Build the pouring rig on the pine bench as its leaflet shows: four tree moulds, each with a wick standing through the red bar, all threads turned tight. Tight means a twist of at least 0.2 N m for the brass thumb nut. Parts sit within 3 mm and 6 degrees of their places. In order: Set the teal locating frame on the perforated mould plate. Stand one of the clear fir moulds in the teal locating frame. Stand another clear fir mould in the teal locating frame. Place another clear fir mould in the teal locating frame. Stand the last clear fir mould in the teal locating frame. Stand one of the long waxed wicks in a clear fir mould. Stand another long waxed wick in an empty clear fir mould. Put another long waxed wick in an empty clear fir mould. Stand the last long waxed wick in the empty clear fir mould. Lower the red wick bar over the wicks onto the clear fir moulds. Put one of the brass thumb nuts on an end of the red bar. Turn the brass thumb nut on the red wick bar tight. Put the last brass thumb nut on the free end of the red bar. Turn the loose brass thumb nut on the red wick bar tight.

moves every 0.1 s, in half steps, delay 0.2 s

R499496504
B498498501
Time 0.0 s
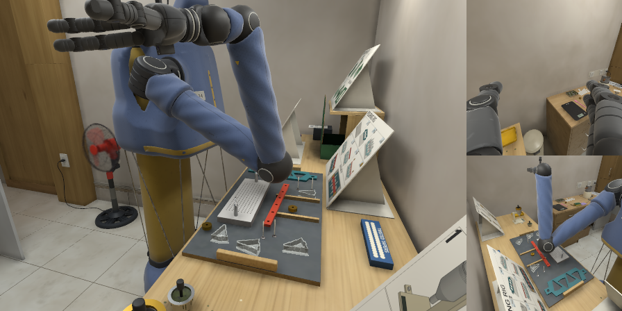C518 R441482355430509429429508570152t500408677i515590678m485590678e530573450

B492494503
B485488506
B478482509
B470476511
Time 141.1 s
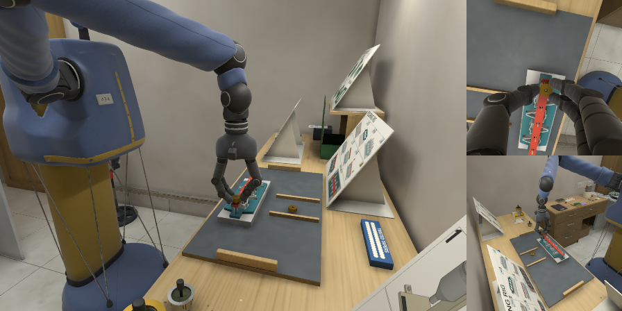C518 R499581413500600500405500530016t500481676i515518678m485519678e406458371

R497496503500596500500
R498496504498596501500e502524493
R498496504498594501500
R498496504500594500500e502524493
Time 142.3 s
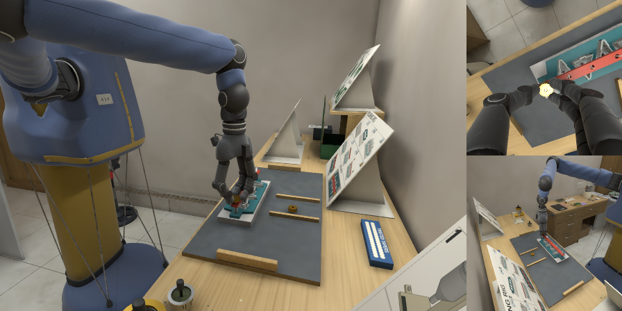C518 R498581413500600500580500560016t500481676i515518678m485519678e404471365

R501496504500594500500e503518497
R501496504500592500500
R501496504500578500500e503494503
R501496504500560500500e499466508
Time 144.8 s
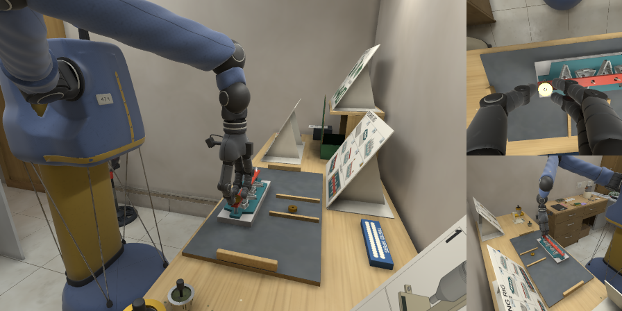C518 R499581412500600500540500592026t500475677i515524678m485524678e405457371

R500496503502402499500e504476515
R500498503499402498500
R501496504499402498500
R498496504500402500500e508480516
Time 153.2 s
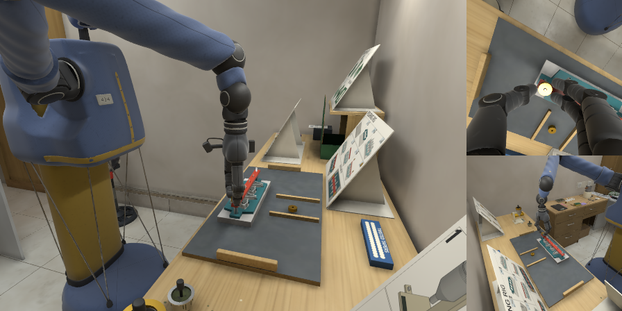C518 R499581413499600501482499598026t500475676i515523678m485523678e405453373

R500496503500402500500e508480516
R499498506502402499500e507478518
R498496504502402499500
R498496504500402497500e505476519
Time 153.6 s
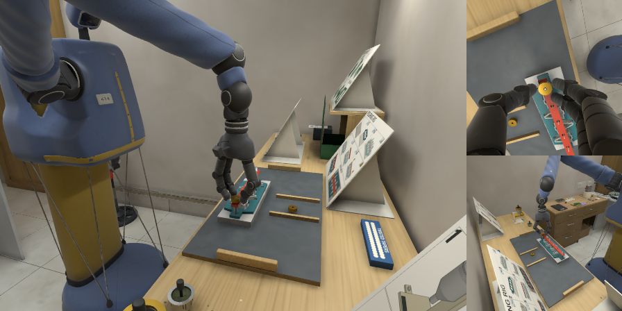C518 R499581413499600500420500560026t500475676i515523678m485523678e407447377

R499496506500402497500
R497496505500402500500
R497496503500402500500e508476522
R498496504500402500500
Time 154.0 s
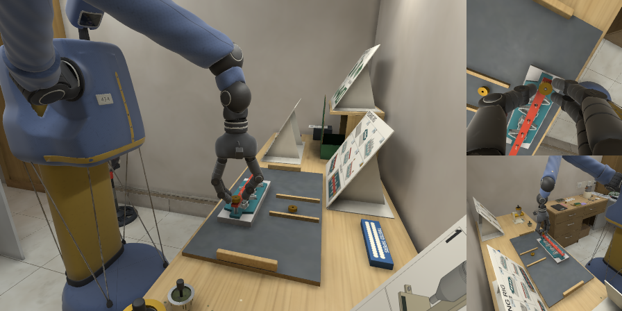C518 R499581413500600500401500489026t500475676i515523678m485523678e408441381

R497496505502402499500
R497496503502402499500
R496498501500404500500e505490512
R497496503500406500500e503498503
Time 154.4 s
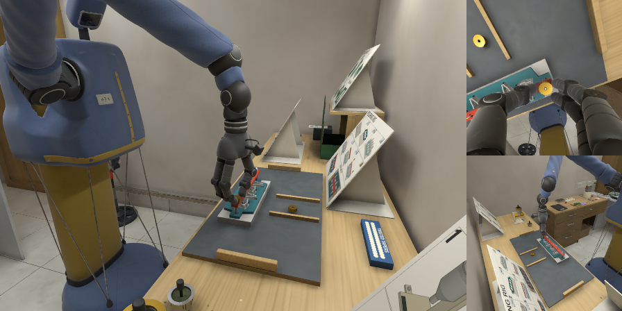C518 R499580414500600500435500424026t500475676i515523678m485523678e409435386

R497496503502406499500e499504496
R497498503502406499500e501506494
R497500503500418500500e498516486
R497500503500438500500e498534473
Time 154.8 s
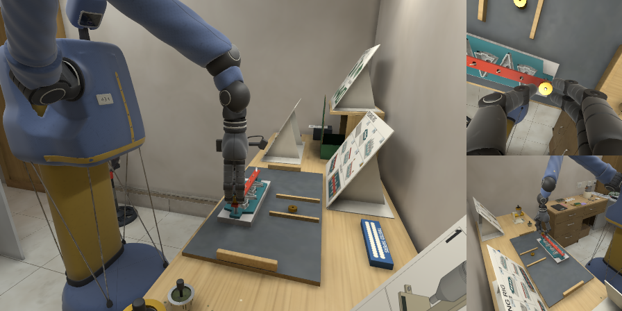C518 R499580414500600500502500400026t500475676i515523678m485523678e409433388

R498500501500462500500e497532474
R498498501500484500500
hold
hold
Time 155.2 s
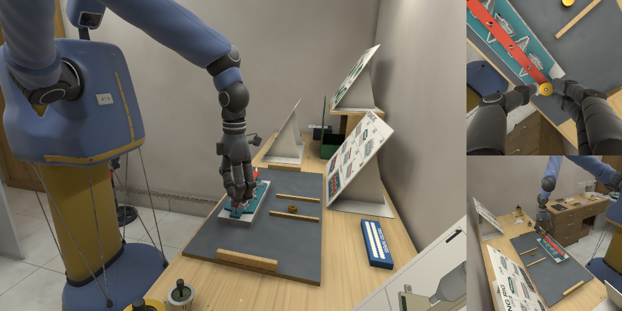C518 R498581414500600500548500412026t500475676i515523678m485523678e408437384

Ri500499500m500498500
R500498503499502498500t500504500i500495500m500494500e501516489
R498498501499508498500e499524483
R498498501500524500500t500504501i500495500m500499500
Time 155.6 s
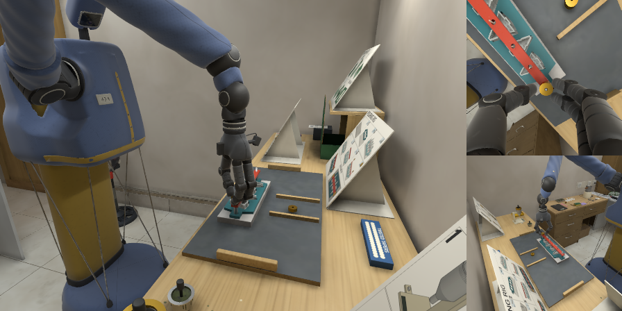C518 R498581414500600500550500413026t500475676i515523678m485523678e408437384

R500498503500544500500t500504501i500501500
R500498503498568501500t500505500i500501500
R500496503500588500500t500502499i500497499m500496499
R501498502500598500500t500505497i500492498m500492498
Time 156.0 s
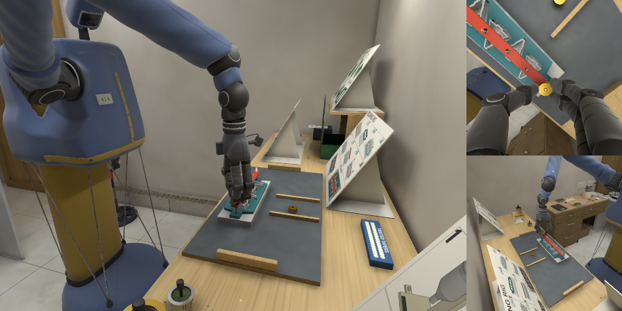C518 R498581414501600500533500406019t500479677i515519678m485520679e407441381

R501498502498600501500t500509496i500489497m500490497e503530485
R501498502498598501500i500491497
R503498503500598500500t500510496
R501498502500598500500e501530486
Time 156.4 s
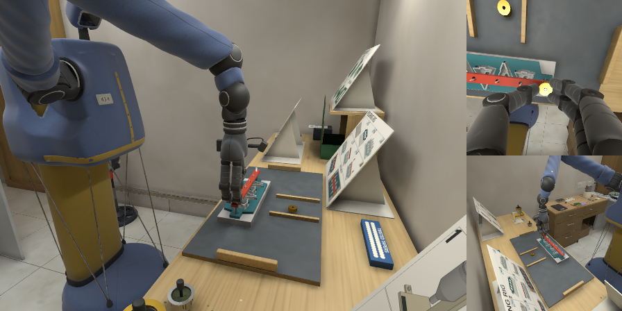C518 R499581414500600500463500407016t500480677i515518678m485517678e406447377

R500498500498598501500
R500496500498598501500
R500498500500598500500e501530486
R500498500500598500500
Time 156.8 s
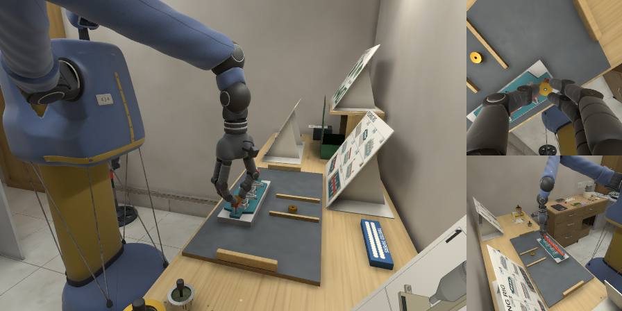C518 R499581413500600500410500457015t500480676i515518678m485517678e406453374

R498496501498598501500
R498498501498598501500e502526490
R497498500498598501500
R497496500498598501500e499524490
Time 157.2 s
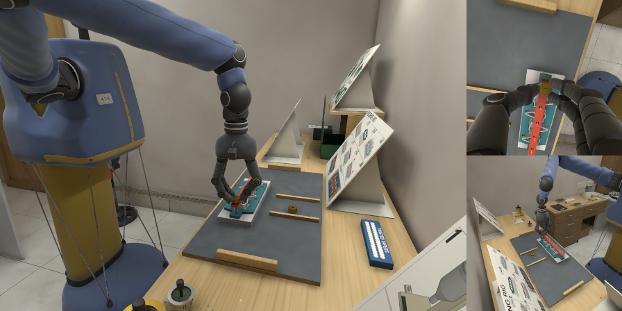C518 R499581413500600500405500530015t500480676i515518678m485517678e406459371

R497498500500598500500
R497498503500596500500e501526492
R496498501498594501500
R497498503498594501500
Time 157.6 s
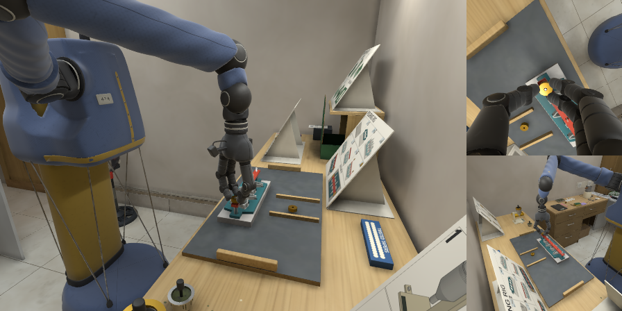C518 R499581413500600500450500587015t500480676i515518678m485517678e405463368

R497498503500594500500e498522491
R497498503500594500500
R497498503500594500500
R497498503500594500500e501520494
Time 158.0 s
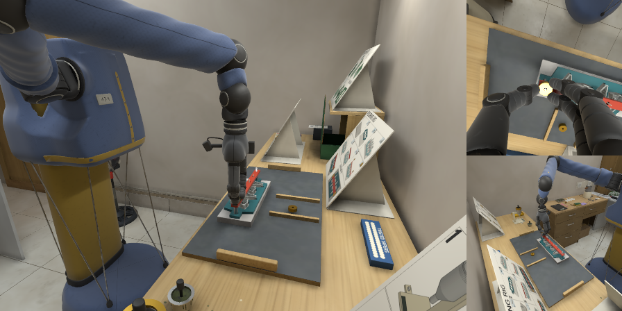C518 R499581412500600500520500598015t500480676i515518678m485517678e404467366

R495496504498594501500
R497498505498594501500
R498498504500594500500e501522494
R498496504500594500500
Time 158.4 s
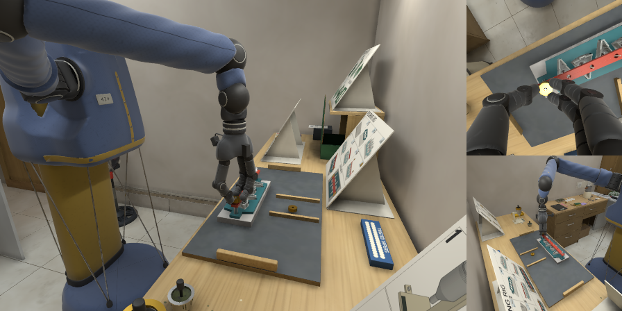C518 R498581413500600500579500561015t500480676i515518678m485517678e404471365

R498498504500594500500e502520496
R498498504500594500500
R499498506500580500500e503494503
R499498506500558500500e501464510
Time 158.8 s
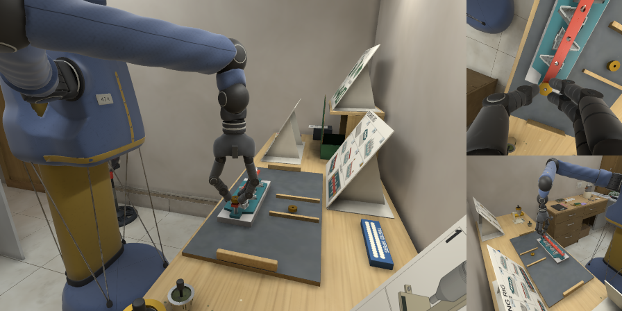C518 R498581413500600500600500494015t500480676i515518678m485517678e404475364

R500496503500534500500
hold
Rt500507498i500494498m500496499
hold
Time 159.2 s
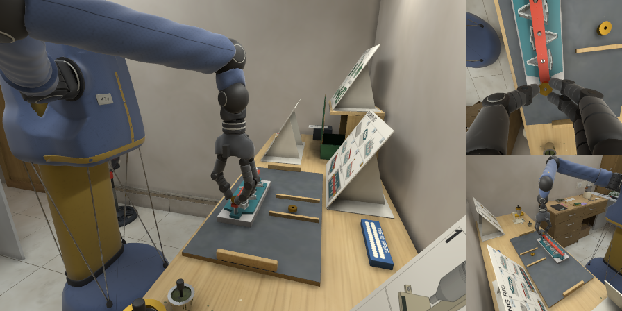C518 R498581413500600500587500450015t500480676i515518678m485517678e404471365

Rt500506498i500495498m500497499
R498498504500498500500t500503499i500498499m500499499e500490503
R498498504500494500500t500500499i500501500m500501500e499480506
R500496503499480498500t500498500i500502500m500502500e503474510
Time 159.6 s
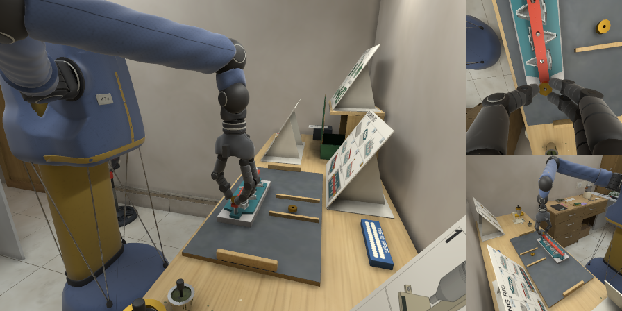C518 R498581413500600501586500449016t500480676i515518678m485517678e404471365

R498494501499462498500t500497500i500503500m500503500
R498494501500438500500t500497500i500503500m500503500e501482507
R498494501500418500500m500502500
R500494500500408500500i500502500m500503500e502480509
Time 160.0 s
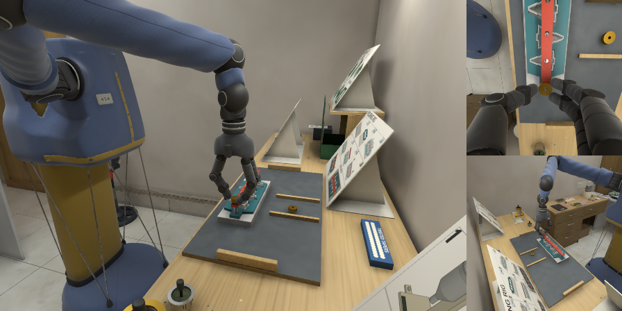C518 R498581413500600500595500469021t500477676i515521678m485520678e404466367

R499496498500406500500
R498496501500406500500
R498498501500410500500t500499500
R500496500500412500500
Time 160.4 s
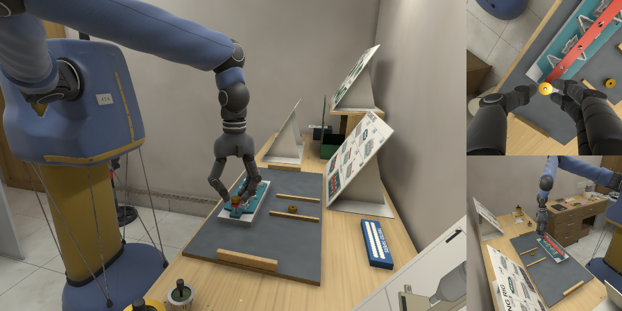C518 R498581413500600500593500537025t500475676i515523678m485523678e404461369

R501496502502412499500
R503496503502408499500
R501498502499406498500e507482512
R500498503499404498500
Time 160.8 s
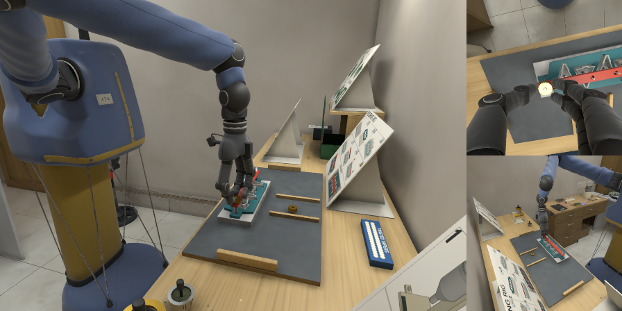C518 R498580413500600501548499587026t500475676i515523678m485523678e404458370

R500496503500402500500e506478513
R500496503500402500500
R501496504500402500500e508478516
R500496503500402500500
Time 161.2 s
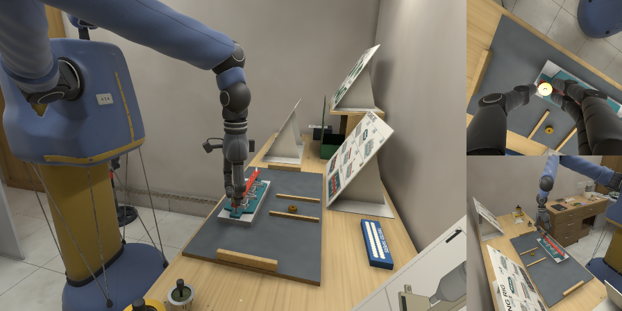C518 R499581413499600500477500597026t500475676i515523678m485523678e405453373

R501496504502402499500e506478516
R498498504502402499500
R498496504499402498500e505476519
R498496504499402498500
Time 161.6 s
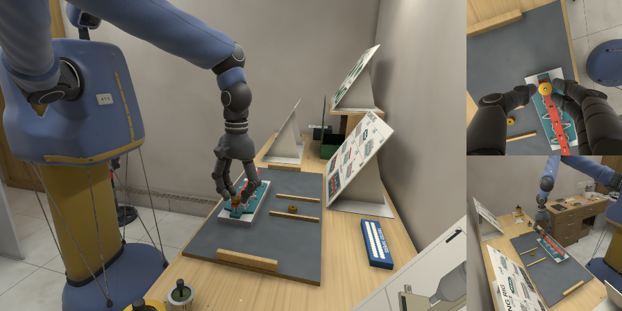C518 R499581413499600500417499555026t500475676i515523678m485523678e407448376

R499496506502402499500e507474520
R498498504502402499500
R498496504500402500500
R497496505500402500500e509476524
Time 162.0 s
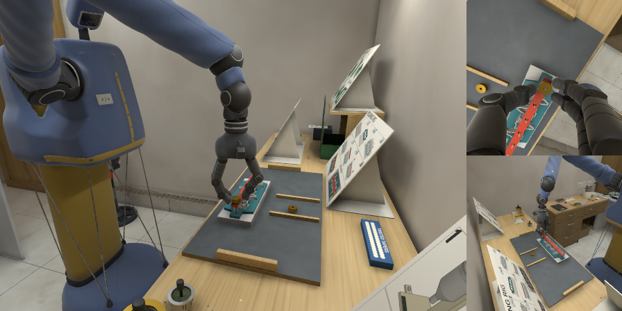C518 R499581413500600500401500484026t500475676i515523678m485523678e408441381

R498496504502402499500
R497496503502402499500
R496498501500404500500e505490512
R497498503499406498500e503500503
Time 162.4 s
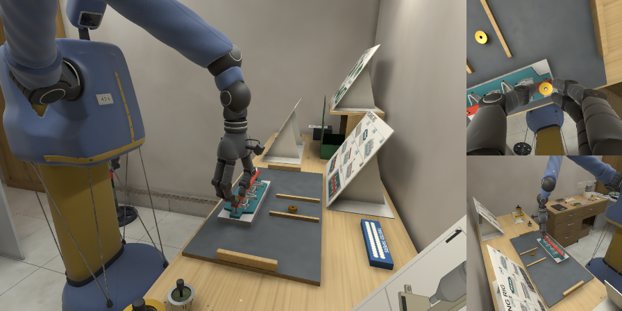C518 R499580414500600500439500421026t500475676i515523678m485523678e409435386

R497498503502406499500e500504497
R497496503502406499500e501506494
R497498503500414500500e500514487
R497500503500432500500e498530476
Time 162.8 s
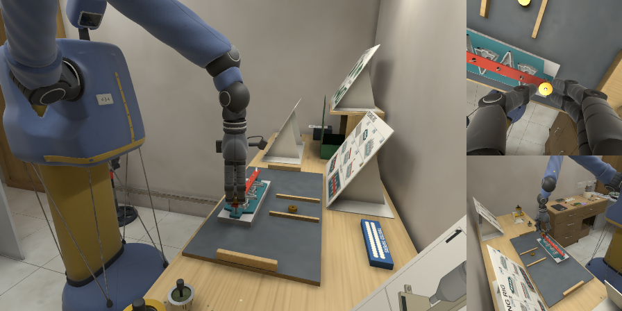C518 R499581414500600500507500400026t500475676i515523678m485523678e409433388

R497500500500456500500e497534474
R498500501500480500500
hold
hold
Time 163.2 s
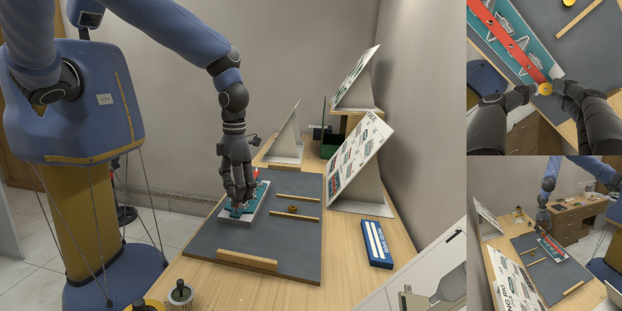C518 R498581413500600500549500413026t500475676i515523678m485523678e408437384

hold
Rt500504500i500495500m500495500
hold
Rt500504500i500495500m500495500
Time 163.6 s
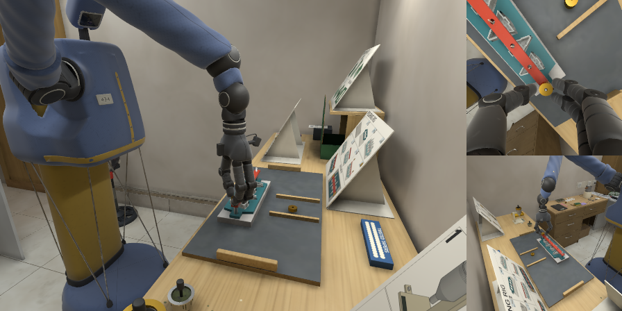C518 R498581414500600500550500413026t500475676i515523678m485523678e408437384

Rt500504500i500500499m500495500
Rt500499500i500501500m500495500
Rt500508497i500492497m500493497
Rt500517492i500484494m500487494
Rt500520491i500482493m500485493
R498496504500502500500t500519492i500484494
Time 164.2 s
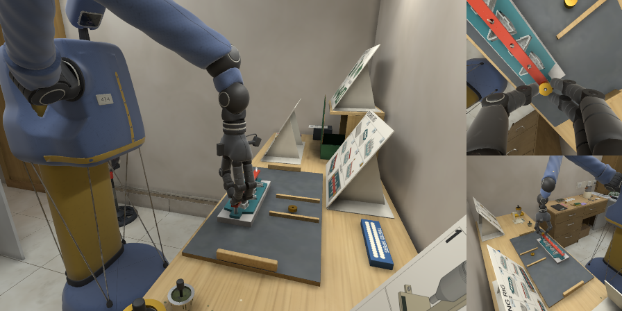C518 R498581413500600500550500413017t500480676i515519678m485518678e408437384

R498494504500508500500e500520484
R500494503500516500500t500519492i500483494m500484494e497534474
R500496503499526498500t500521490i500480492m500482492e496544470
R500496503499544498500t500519492i500483494m500484494e497544471
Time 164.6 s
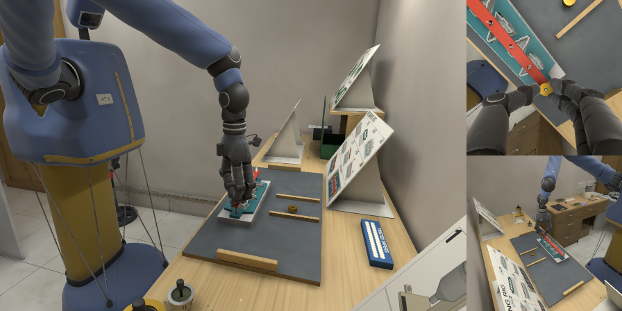C518 R498581414500600500546500411014t500481675i515519677m485517678e408438383

R500494503500570500500
R501494502498590501500i500482493m500483493
R501494502498596501500t500522490i500480492m500481492
R503496503498596501500t500526487i500478490m500479490
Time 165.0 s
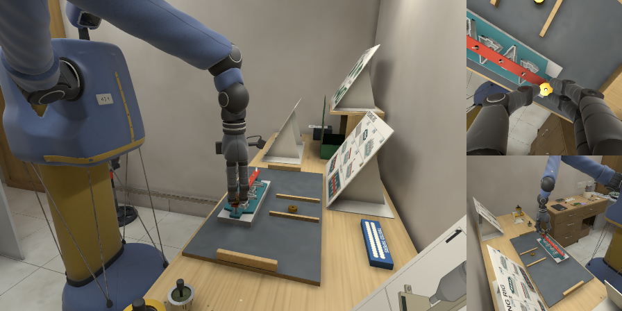C518 R498581414500600500506500400014t500481675i515518678m485517678e406446377

R501496502498596501500i500478491e503528487
R501496502498596501500t500525488
R500500500498596501500t500520491m500482492
R501502502497598500500e501526489
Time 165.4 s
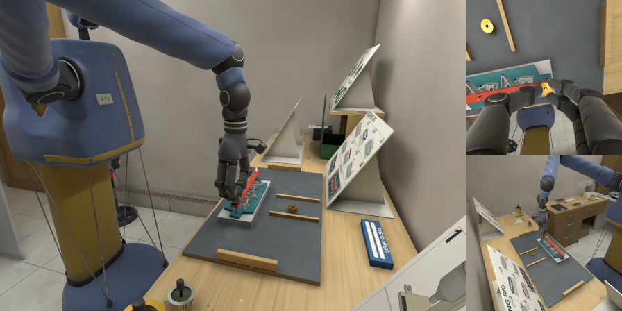C518 R499580413500600500437500422002t500489672i515515677m485513676e406452374

R501502502497598500500t500517491i500481491m500482492
R500502500498596501500
R500502500500596500500e502528490
R500502500500596500500
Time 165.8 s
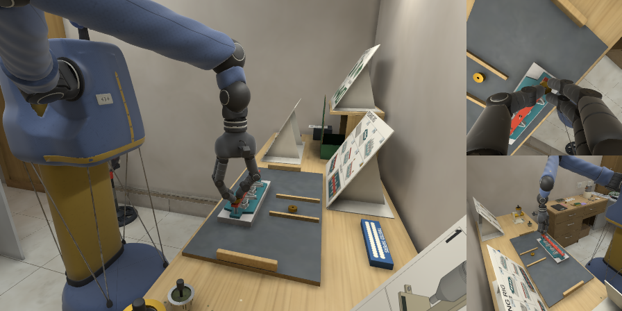C518 R499580413500600500401500485002t500490672i515515677m485514676e406457371

R499502498498596501500
R499502498500596503500e504526492
R499502498500598500500
R497502500498596501500
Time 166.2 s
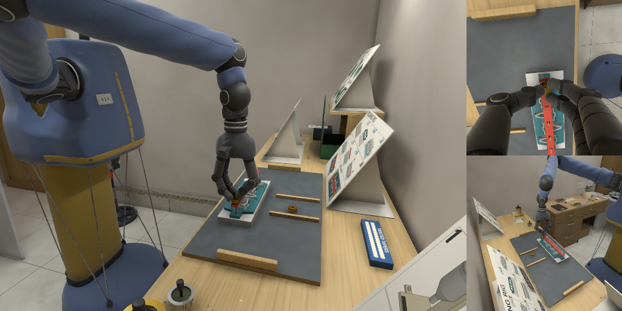C518 R499580413500600500416500555002t500490672i515515677m485514677e405463369

R497504500498596501500e502524493
R497504500500598500500
R496504501501596502500e498524491
R496504501501596502500
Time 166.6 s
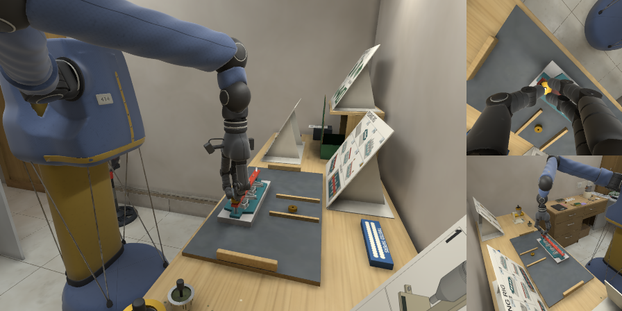C518 R499580413500600500475500597002t500490672i515515677m485514677e405467367

R496504501498596501500
R496504501498588501500e500510497
R497504503501570502500e501478507
R497504503501556502500e503464513
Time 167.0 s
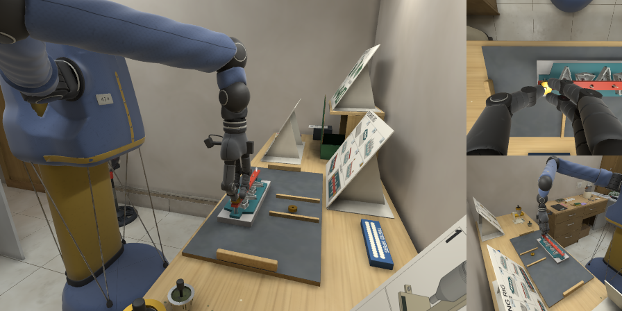C518 R499580413500600500546500589002t500490672i515515677m485514677e404471365

R495504504500552500500e504466515
R495504504500552500500e501482507
R494504502500552500500
R495504504500552500500
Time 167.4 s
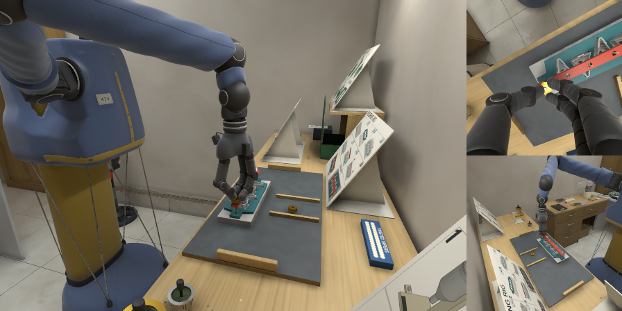C518 R499580413500600500579500561002t500489672i515515677m485513677e404464368

R495504504500554500500
R495504504500544500500
R497506503501522502500
hold
